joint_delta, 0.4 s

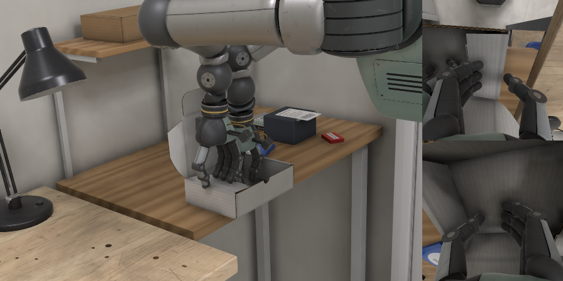R joints 87 16 -116 77 -66 0 66, 567 -118 22, 2 -6 -100, 6 100 -6, 29, tips 0 -24 145, 23 24 147, 0 23 147, -23 23 147. L joints 88 7 -107 78 -74 -2 69, 548 13 77, 5 3 -100, 4 100 3, 39, tips 0 29 145, 23 -25 146, 0 -27 146, -23 -28 146. Torso joints 879. Base. Camera -353 1012 616, 64 -70 -32, -75 -66 -6

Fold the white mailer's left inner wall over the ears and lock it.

R497499496502501490505501t500499500i500515504m500501500r500500500 L513462440475525523517501t500500500i500495502m500499500r500500500 T496 B500500500
